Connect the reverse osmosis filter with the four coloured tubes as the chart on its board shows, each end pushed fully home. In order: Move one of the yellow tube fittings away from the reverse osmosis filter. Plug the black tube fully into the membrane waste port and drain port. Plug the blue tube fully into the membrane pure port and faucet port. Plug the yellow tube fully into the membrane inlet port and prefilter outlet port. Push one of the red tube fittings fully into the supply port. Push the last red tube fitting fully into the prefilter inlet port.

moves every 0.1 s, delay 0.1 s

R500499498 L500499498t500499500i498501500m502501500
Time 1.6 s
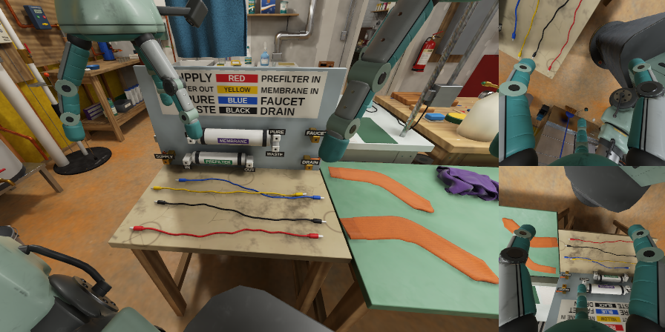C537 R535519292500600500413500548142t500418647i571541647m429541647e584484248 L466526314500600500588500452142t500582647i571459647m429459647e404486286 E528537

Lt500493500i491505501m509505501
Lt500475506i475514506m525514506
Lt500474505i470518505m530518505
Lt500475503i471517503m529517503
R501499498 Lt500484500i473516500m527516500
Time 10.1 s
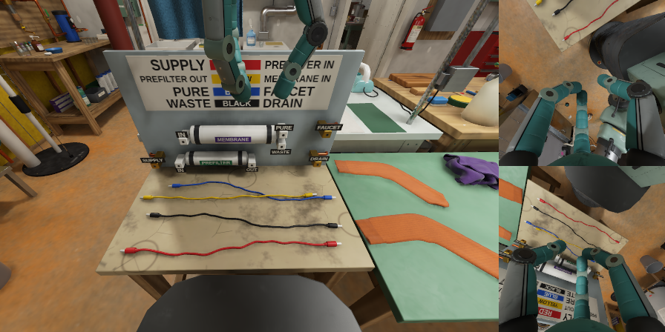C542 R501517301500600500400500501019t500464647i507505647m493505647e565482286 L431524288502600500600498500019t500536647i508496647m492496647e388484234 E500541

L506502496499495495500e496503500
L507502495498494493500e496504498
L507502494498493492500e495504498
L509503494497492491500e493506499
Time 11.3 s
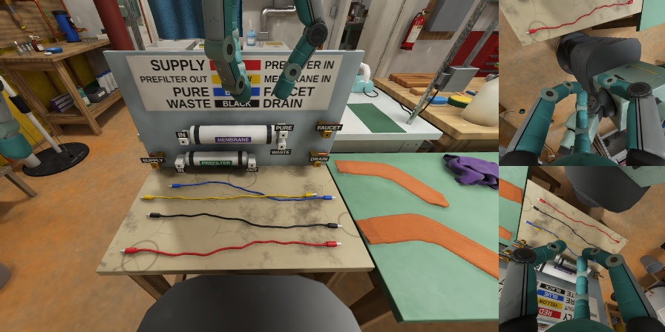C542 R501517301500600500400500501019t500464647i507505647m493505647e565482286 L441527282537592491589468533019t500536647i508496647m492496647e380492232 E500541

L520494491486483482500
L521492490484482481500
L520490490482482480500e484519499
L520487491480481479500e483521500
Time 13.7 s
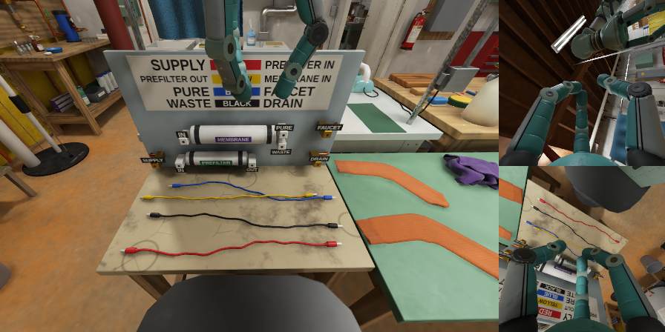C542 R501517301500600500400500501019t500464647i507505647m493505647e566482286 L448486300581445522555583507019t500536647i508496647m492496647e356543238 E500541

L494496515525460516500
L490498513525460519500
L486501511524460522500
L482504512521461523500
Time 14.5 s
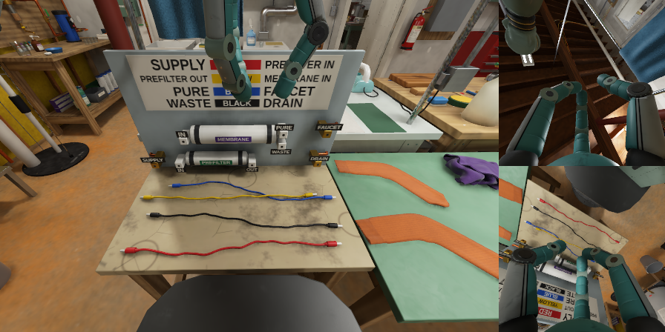C542 R501517301500600500400500501019t500464647i507505647m493505647e566482286 L437492315566459563491579560019t500536647i508496647m492496647e356560244 E500541

L494548545468501490500e503521521
L501550541468503490500e505519524
L508551537468504492500e506514526
L515552533469505494500e507512528
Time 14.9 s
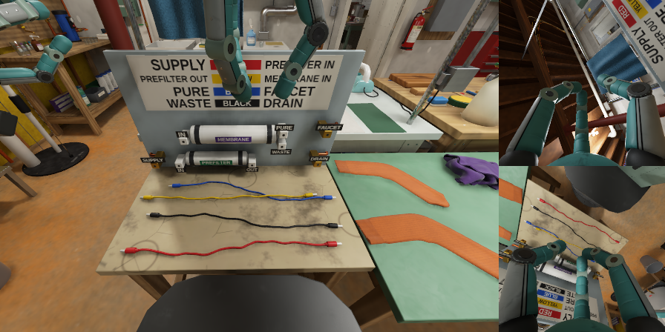C542 R501517301500600500400500501019t500464647i507505647m493505647e566482286 L435509330563478574500596529019t500536647i508496647m492496647e357566251 E500541

L520552529469505496500e507509529
L525552525470506498500
L528552521470506499500
L531551516471506501500e510501532
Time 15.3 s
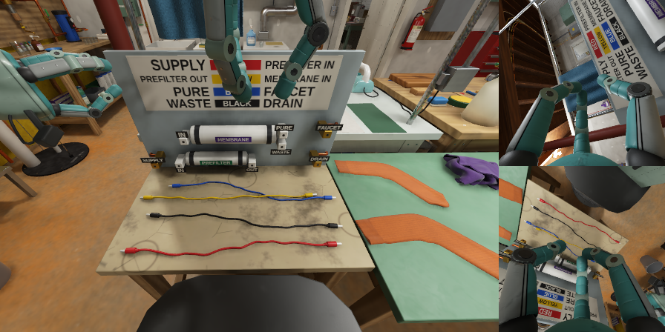C542 R501517301500600500400500501019t500464647i507505647m493505647e566482286 L441528341567502574506600493019t500536647i508496647m492496647e360569261 E500541

L532550512472506504500e511499533
L532549507473506506500e511494531
L531547504475506508500e513492532
L530545501476505509500e512490530
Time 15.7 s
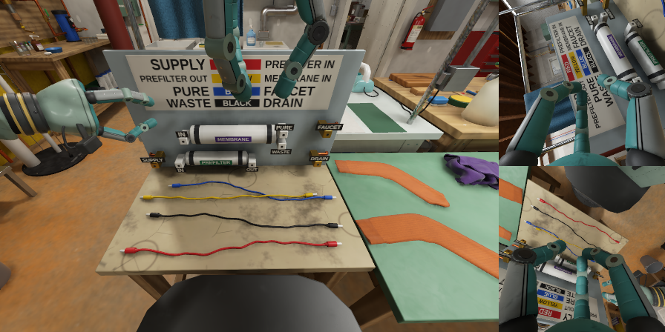C542 R501517301500600500400500501019t500464647i507505647m493505647e565481286 L452546344572527564500592461019t500536647i508496647m492496647e364567272 E500541

L527544498477505511500e514486530
L524542495478504513500e514483529
L520539493479503514500e515481528
L516537492480502516500e513482526
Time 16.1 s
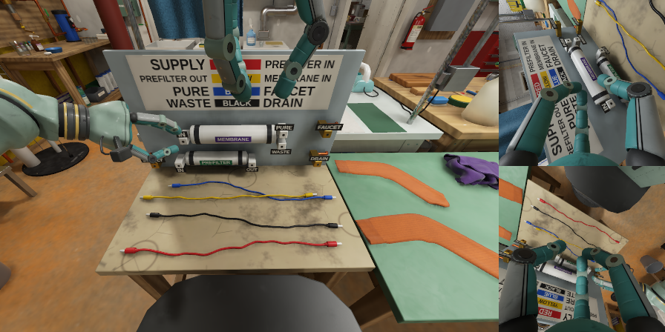C542 R501517301500600500400500501019t500464647i507505647m493505647e565482286 L460562344569552550486578439019t500536647i508496647m492496647e368562281 E500541

L511535492482502516500e514479524
L506532491483501517500e513477522
L502530491484500518500e513477519
L498527490486499519500e515475519
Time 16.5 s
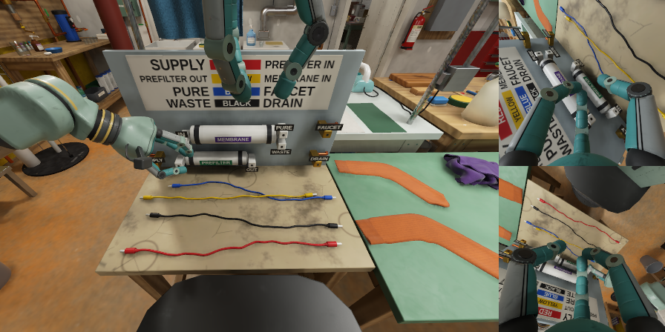C542 R501517301500600500400500501019t500464647i507505647m493505647e565481286 L463574341558573536472559425019t500536647i508496647m492496647e373555288 E500541

L495524491487499519500e514475517
L491521492488498519500e512476514
L488518493489498519500e513474513
L485515493491497519500e513474511
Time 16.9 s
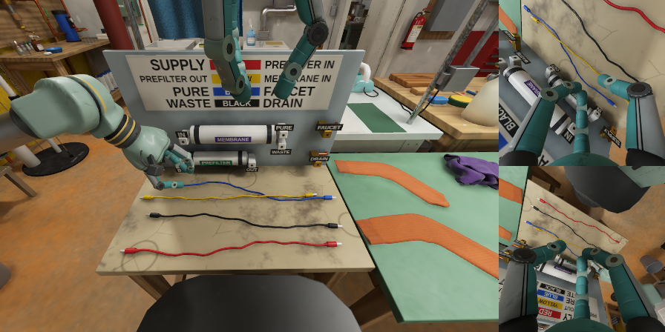C542 R501517301500600500400500501019t500464647i507505647m493505647e565482286 L460583338540588524462540417019t500536647i508496647m492496647e377547292 E500541

L483512493492496518500e512475509
L481509494493496518500e511476507
L480507494494496517500e511477506
L479504495494496517500e511476505
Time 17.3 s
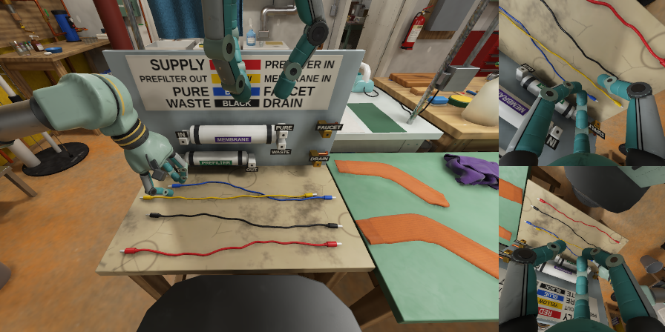C542 R501517301500600500400500501019t500464647i507505647m493505647e565482286 L454588336520597517459524412019t500536647i508496647m492496647e380538295 E500541

L479502495495495516500e510478504
L479500496496495515500e510479503
L479499497497495514500e509481502
L480498497497496513500e508482501
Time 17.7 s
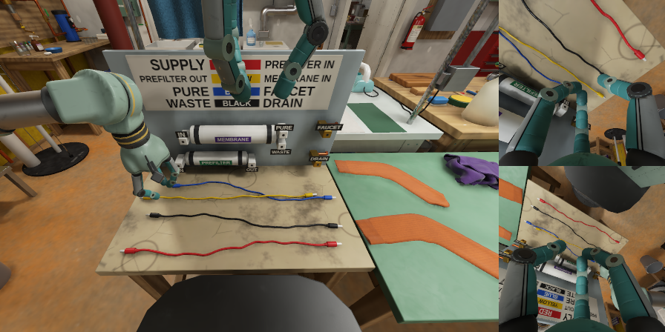C542 R501517301500600500400500501019t500464647i507505647m493505647e565482286 L446590334501599512460512409019t500536647i508496647m492496647e383531295 E500541

L481497497497496512500
L482496496497496512500
L483495497498496511500
L485494497499496510500
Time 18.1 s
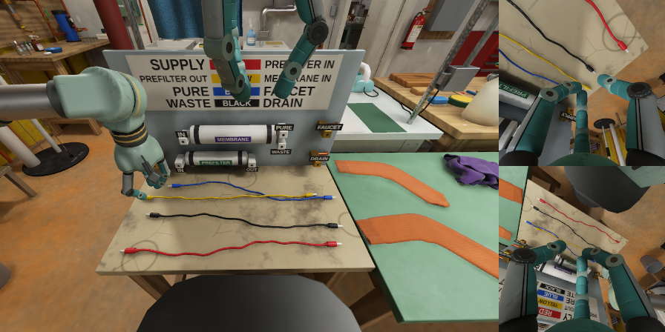C542 R501517301500600500400500501019t500464647i507505647m493505647e565482286 L438589334487599509464503407019t500536647i508496647m492496647e385525295 E500541

L487495498499496508500
L489495498499497507500
L490496498499498506500
L492495498500498505500
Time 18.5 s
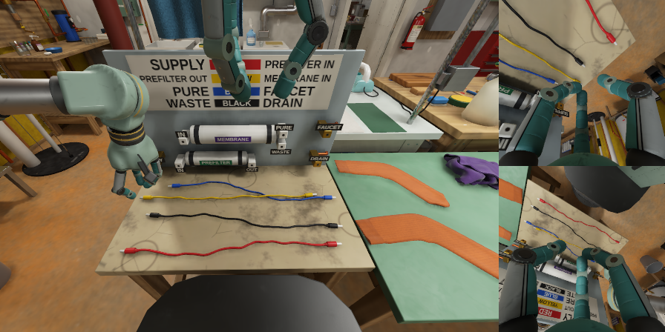C542 R501517301500600500400500501019t500464647i507505647m493505647e565482286 L433588333477597507467499405019t500536647i508496647m492496647e386522295 E500541

L494496498e503493499
L497497498500499502500
hold
hold
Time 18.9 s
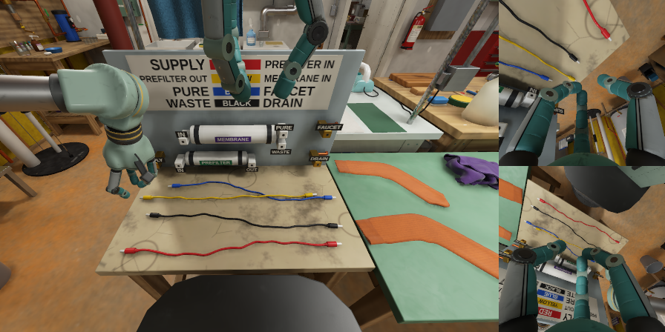C542 R501517301500600500400500501019t500464647i507505647m493505647e565482286 L431587333473596506469498405019t500536647i508496647m492496647e387520294 E500541

hold
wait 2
R501499498499499501500
R501500497
R500501496498497503500e503502503
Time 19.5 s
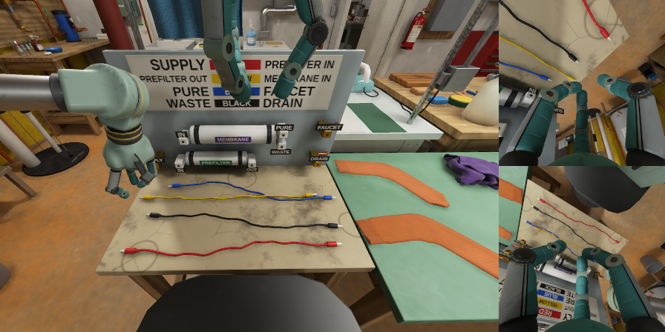C542 R501517301500600499400500501019t500464647i507505647m493505647e565482286 L431587333473596506469497405019t500536647i508496647m492496647e387520294 E500541

R500501495497497503500e504502502
R499501494495495505500e505503503
R499502493494495505500e506504504
R498502492493494507500e507505505
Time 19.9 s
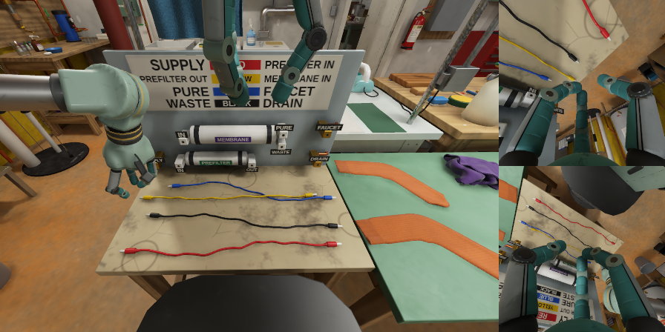C542 R500518299496600495400496497019t500464647i507505647m493505647e567482287 L431587333473596506469497405019t500536647i508496647m492496647e387520294 E500541

R497502490493494507500e508506506
R496502489492493509500e509507506
R495501487491493510500e510507506
R495500486490492512500e512508506
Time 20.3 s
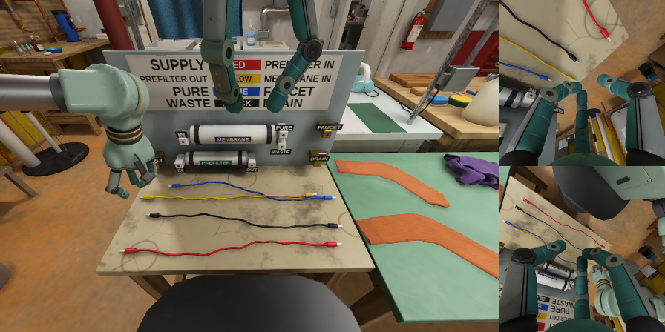C542 R498519296488598486401487490019t500464647i507505647m493505647e570484288 L431587333473596506469497405019t500536647i508496647m492496647e387520294 E500541

R494498485489493513500e513508507
R493497484488493515500e513509508
R492494483486493516500e514510508
R492492482485494517500e515511508
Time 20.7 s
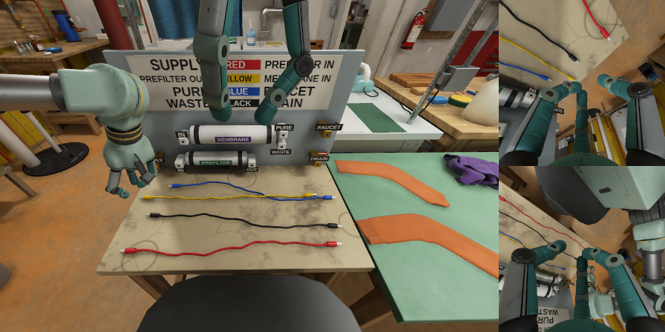C542 R495519291475593473406470485019t500464647i507505647m493505647e575487290 L431587333473596506469497405019t500536647i508496647m492496647e387520294 E500541

R491488482485495519500e516512507
R491485482484496520500e517513507
R491481482483497521500e518514508
R491477484481499522500e519515508
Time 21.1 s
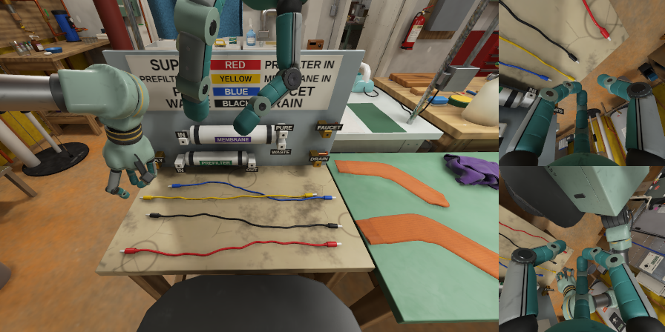C542 R491514285458579455416448487019t500464647i507505647m493505647e580490291 L431587333473596506469497405019t500536647i508496647m492496647e387520294 E500541

R491473486480501523500e519515508
R492469490479503524500e520516507
R493465494478505524500e520517506
R494462500477507524500e521518506
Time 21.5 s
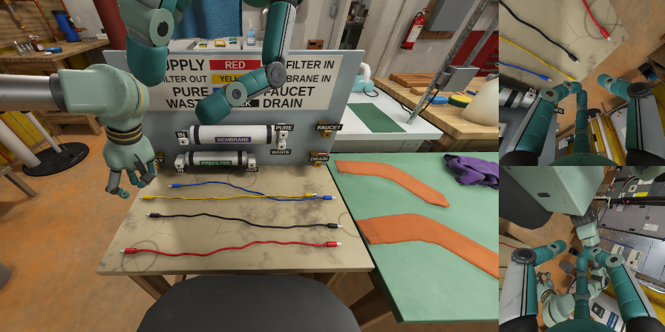C542 R487505281440554441433426502019t500464647i507505647m493505647e587495293 L431587333473596506469497405019t500536647i508496647m492496647e387520294 E500541

R496460506476510523500e521519506
R498458513475512522500e522519505
R501459521473514521500e522520505
R504460529472516520500e522521504
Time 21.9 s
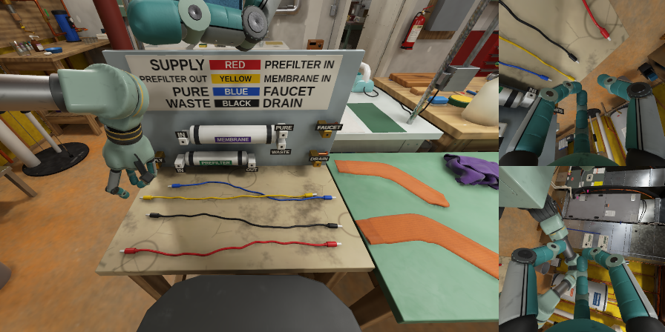C542 R485491283423518439456415530019t500464647i507505647m493505647e594500294 L431587333473596506469497405019t500536647i508496647m492496647e387520294 E500541

R506464536470518518500e522521503
R509468544469519516500e522521502
R511475550468520513500e521522502
R514483556468521511500e521522501
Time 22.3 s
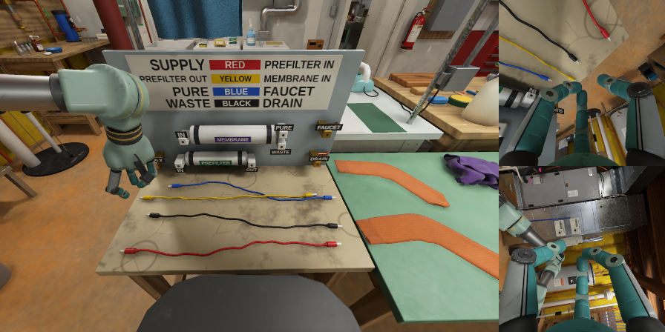C542 R486478297412483456483425564019t500464647i507505647m493505647e601507294 L431587333473596506469497405019t500536647i508496647m492496647e387520294 E500541

R516493561467522508500e521522499
R517504565466523505500e521521498
R518517567465523501500e519521498
R517532567465524496500e518520498 L500498499
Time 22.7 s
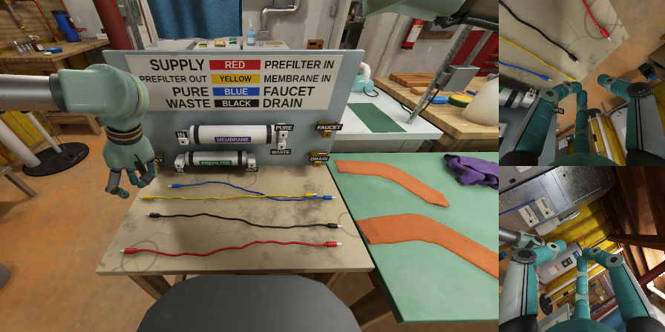C542 R491476318407464490509454589019t500464647i507505647m493505647e608514293 L431587333473596506469497405019t500536647i508496647m492496647e387520294 E500541

R516548566466524491500e516518497
R514562561469524486500e512515498
R512574553473522480500e507511498
R511580543477520475500e504507500
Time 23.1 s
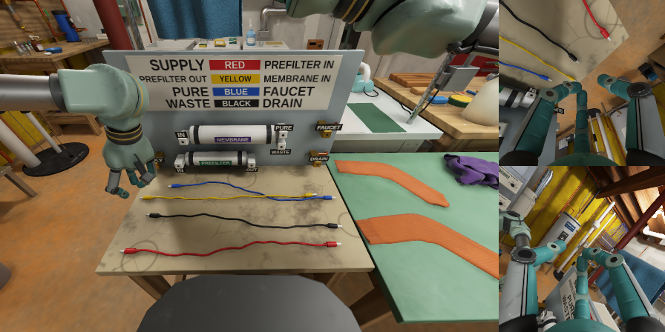C542 R497492342407476528532488594019t500464647i507505647m493505647e613519292 L431587333473596506469497405019t500536647i508496647m492496647e386520294 E500541

R511584533481517471500e501504501
R513585524484514467500e498501502
R515584516487511465500e496499503
R519581508489508464500e494497504
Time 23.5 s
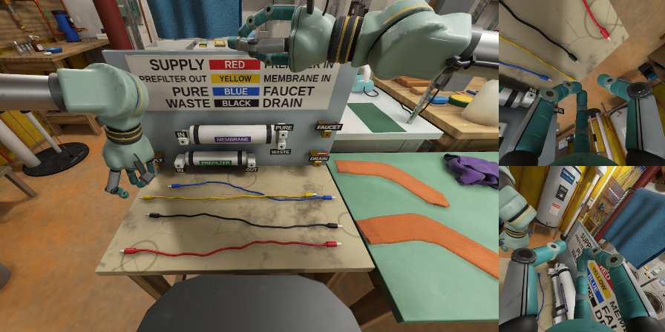C542 R501522354413515547547496588019t500464647i507505647m493505647e614520292 L431587333473596506469497405019t500536647i508496647m492496647e386520294 E500541

R523577502491505463500e494498505
R528572498491503463500e494498505
R531567493491500464500e492498506
R534562489491498465500e493498505
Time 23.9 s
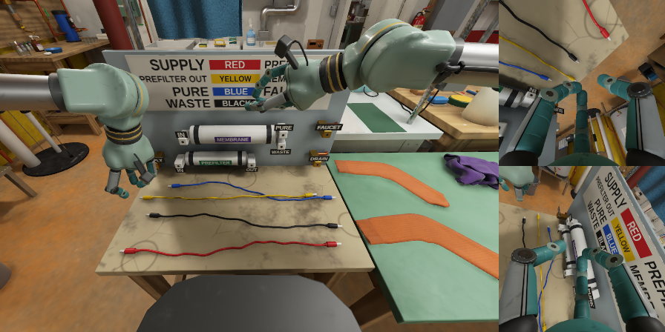C542 R510549356431554548548485586019t500464647i507505647m493505647e612519293 L431587333473596506469497405019t500536647i508496647m492496647e387520294 E500541

R537556485491496466500e493497505
R539550483491495467500e493498505
R540543481491494468500e493497505
R540537480491492470500e493498505
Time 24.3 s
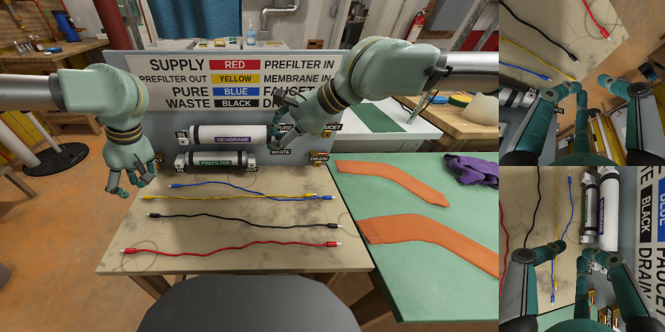C542 R523569351455581538537478590019t500464647i507505647m493505647e611519294 L431587333473596506469497405019t500536647i508496647m492496647e387520294 E500541

R539531480491491471500e493498505
R539526480490491473500e493498505
R537522480490491475500e492498505
R536517481490491477500e494498504
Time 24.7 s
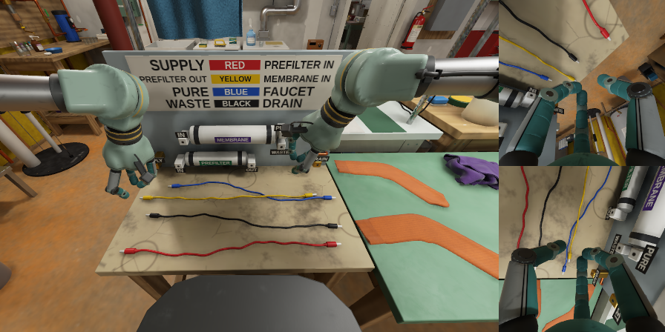C542 R537581344481595525521479596019t500464647i507505647m493505647e609518295 L431587333473596506469497405019t500536647i508496647m492496647e386520294 E500541

R534513482491490479500e494499504
R532510483491490480500e495499504
R529507484492490482500e494499504
R526505486492491484500e494499504
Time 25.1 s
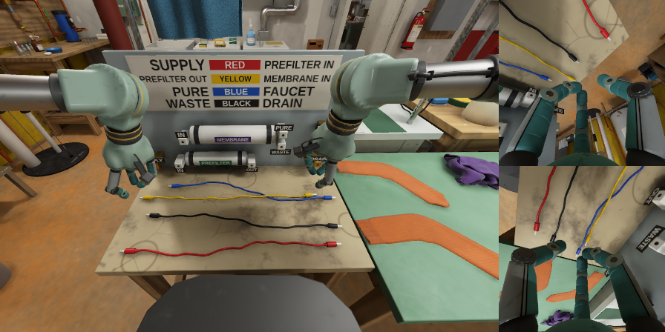C542 R549586337502599513505487599019t500464647i507505647m493505647e608517296 L431587333473596506469497405019t500536647i508496647m492496647e386520294 E500541

R523503488493492486500e496500503
R521501489493492488500e496500503
R519500491494493489500e496500503
R516500492495494490500e496500503
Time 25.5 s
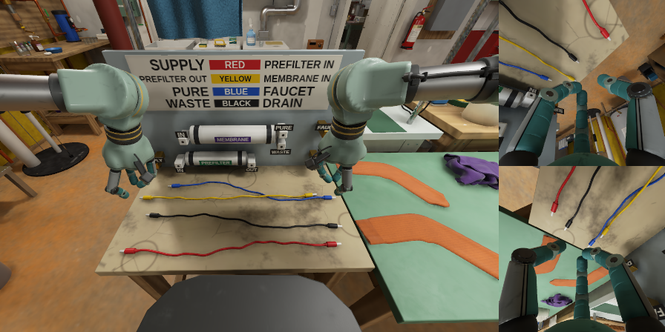C542 R557587333517598506494495600019t500464647i507505647m493505647e607517296 L431587333473596506469497405019t500536647i508496647m492496647e387520294 E500541

R513499493496495492500e496501503
R510499494496496494500
R508498496497497496500
R506499497498498497500
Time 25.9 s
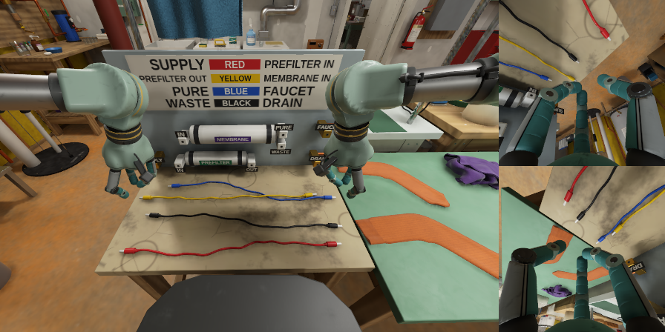C542 R561587331526597502488501599019t500464647i507505647m493505647e607516296 L431587333473596506469497405019t500536647i508496647m492496647e387520294 E500541

hold
hold
hold
hold
hold
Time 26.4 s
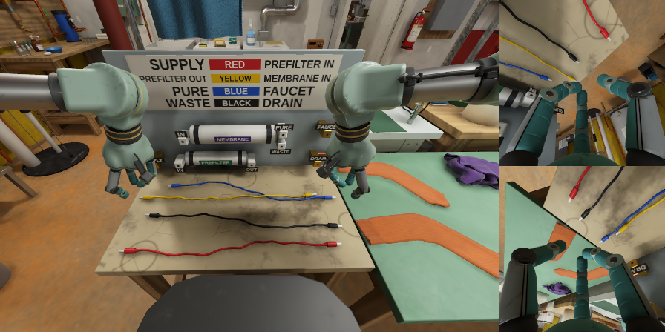C542 R563587331528596501486503599019t500464647i507505647m493505647e607516296 L431587333473596506469497405019t500536647i508496647m492496647e387520294 E500541

hold
R499498499
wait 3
R500500501
R503505510500499500500
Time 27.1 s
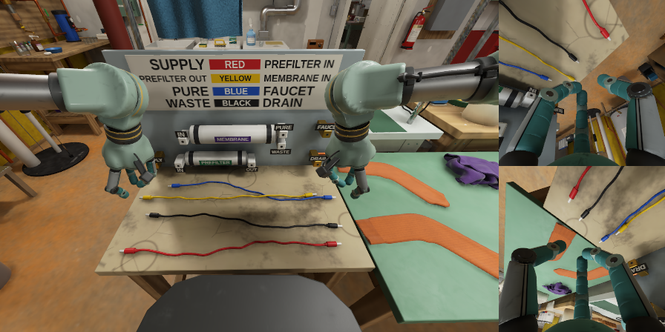C542 R562587331528596501486503599019t500464647i507505647m493505647e606516296 L431587333473596506469497405019t500536647i508496647m492496647e387520294 E500541

R505512522500498500500
R508519535500497500500
R510524544500496500500
R511528547501496500500
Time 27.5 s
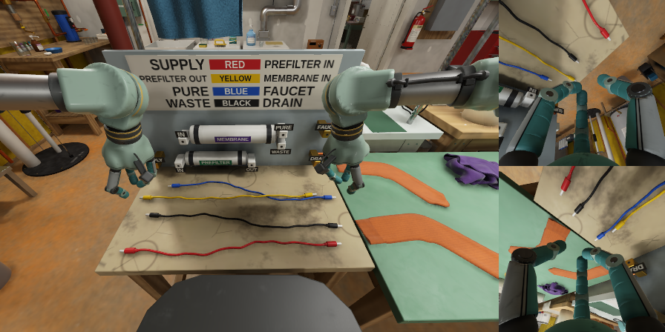C542 R564592341528596501484503599019t500464647i507505647m493505647e605522301 L431587333473596506469497405019t500536647i508496647m492496647e387520294 E500541

R511532545501496500500
R508536535
R506539524501498500500e494538516
R503539513
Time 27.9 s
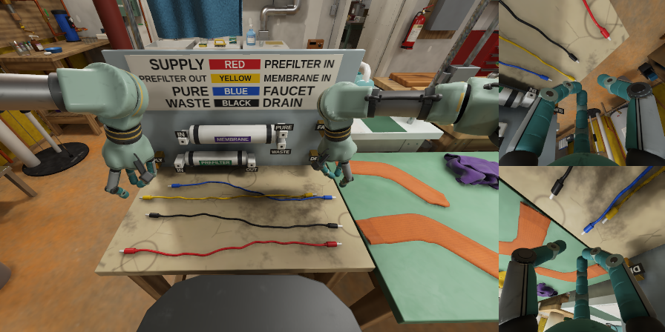C542 R568604354528596502480503598019t500464647i507505647m493505647e603533306 L431587333473596506469497405019t500536647i508496647m492496647e386520293 E500541

R502536507
R501531503501499500500
R501525502
R500519501
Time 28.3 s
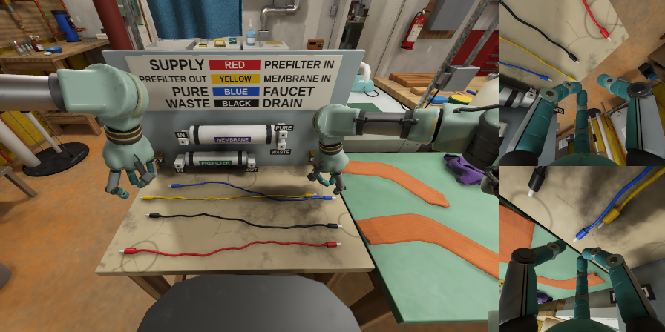C542 R568616356528596503479503598019t500464647i507505647m493505647e603542308 L431587333473596506469497405019t500536647i508496647m492496647e386520294 E500541

R500513501
R500507500
hold
R500500499
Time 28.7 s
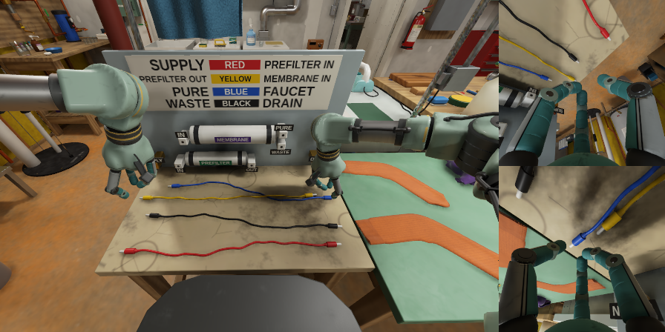C542 R568620357528596504479502598019t500464647i507505647m493505647e603545309 L431587333473596506469497405019t500536647i508496647m492496647e386520294 E500541

hold
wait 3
R501500499499500505500
R501503499499500511500
R502505500498500516500
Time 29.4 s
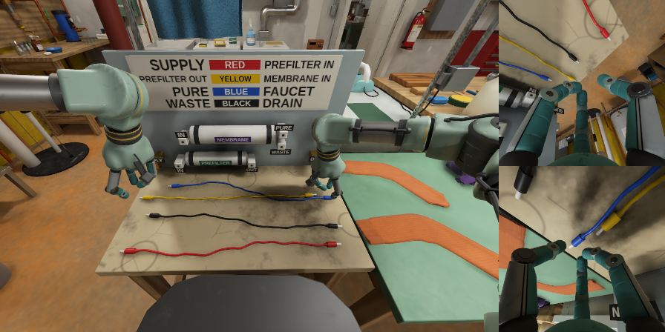C542 R568620357523597503479502598019t500464647i507505647m493505647e604546308 L431587333473596506469497405019t500536647i508496647m492496647e387520294 E500541

R502508500499500518500
R501513500499500515500
R500519498500500510500
R499518490500500505500
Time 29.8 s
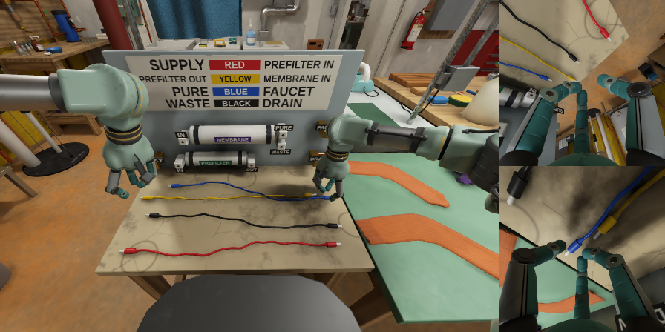C542 R568625357506600502479500598019t500464647i507505647m493505647e610552304 L431587333473596506469497405019t500536647i508496647m492496647e386520294 E500541

R499511482
R499501476500499500500
R500492476500499499500
R499481484500499497500
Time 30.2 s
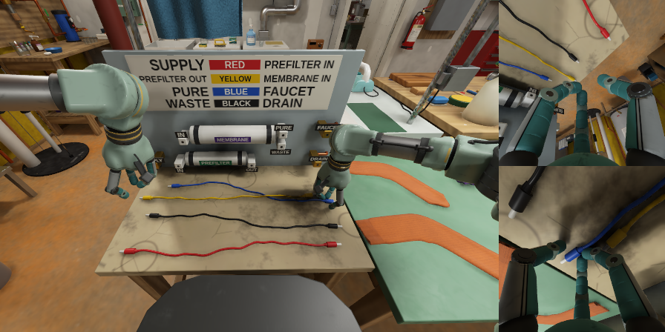C542 R567627351504600502478499598019t500464647i507505647m493505647e614553301 L431587333473596506469497405019t500536647i508496647m492496647e386520294 E500541

R499475493500499495500
R491476502501499492500
R483483509501498489500
R476491513501497488500
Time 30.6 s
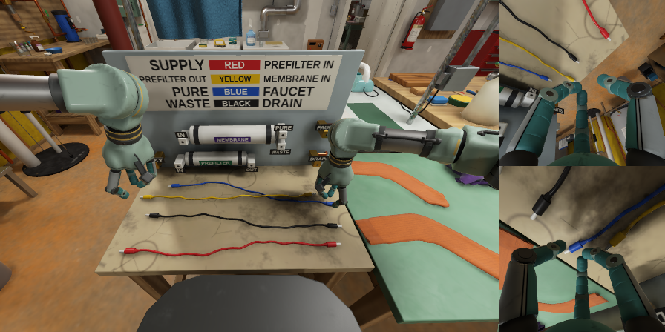C542 R565620350512599503477500597019t500464647i507505647m493505647e610547304 L431587333473596506469497405019t500536647i508496647m492496647e386520294 E500541

R473496515501497488500
R473498515502497488500
R475499513502498489500
R479499511501498491500
